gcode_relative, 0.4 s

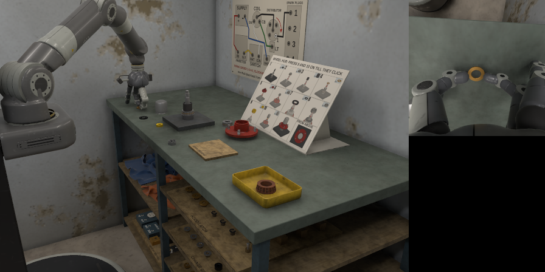R 573 451 7, 0 1 -100, 7 100 1, 28, tips 0 -28 158, 30 114 165, 0 23 160, -30 115 165. Base. Camera -48 -1168 484, 48 80 -35, 85 -52 -1

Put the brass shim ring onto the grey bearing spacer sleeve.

G91 G1 X-0.1 Y-0.3 Z13.6 A0.0 B0.0 C0.0 S13.2
M100 (thumb) 0.0 0.9 0.2
M100 (index) 0.0 -9.7 5.5
M100 (ring) 0.0 -1.3 1.1
